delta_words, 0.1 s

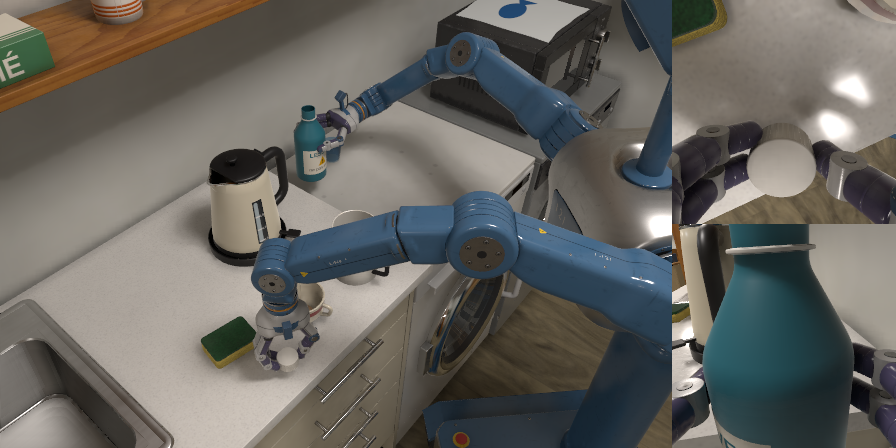R -72 850 1266, -74 11 -66, -66 1 75, 71, tips 0 -46 145, 12 42 146, -12 42 147. L -96 909 652, 1 100 0, 95 -1 30, 30, tips 0 24 145, 12 -21 146, -12 -25 146. Camera 1015, -1 67 74, 100 1 0

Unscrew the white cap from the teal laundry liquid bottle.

R left 14 down 35 away 7 cw 5 close 15t500534493i500474495m500472494 L left 2 down 16 tipaway 0 close 15t500480493i500512496m500521493
